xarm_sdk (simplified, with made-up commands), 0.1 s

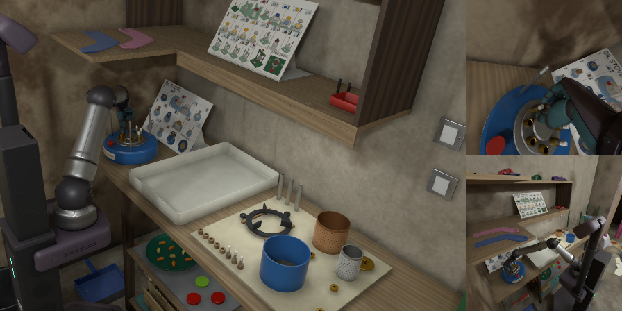R 516 533 132, 0 0 -100, 64 77 0, 11, tips 15 28 125, 16 66 125, 7 44 68, -10 40 61, -22 40 55. Base. Camera -363 -1188 1008, 61 64 -46, 75 -65 9
arm.set_servo_cartesian([516.4, 532.6, 131.9, -179.9, 0.2, 140.6])
arm.set_gripper_position(100)
arm.move_thumb(14.9, 28.5, 124.6)
arm.move_index(15.5, 65.6, 125.3)
arm.move_middle(6.8, 43.9, 67.7)
arm.move_ring(-10.1, 40.1, 61.3)
arm.move_little(-22.1, 39.8, 54.5)
base.move(0.0, 0.0, 0.0)

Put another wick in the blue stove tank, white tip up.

arm.set_servo_cartesian([516.5, 530.7, 145.7, -179.8, 0.2, 140.1])
arm.set_gripper_position(101)
arm.move_thumb(15.0, 28.1, 124.6)
arm.move_index(15.6, 65.0, 125.2)
arm.move_middle(5.8, 43.9, 73.7)
arm.move_ring(-10.2, 40.1, 63.3)
arm.move_little(-20.8, 39.6, 58.5)
base.move(-0.1, 0.1, 0.0)
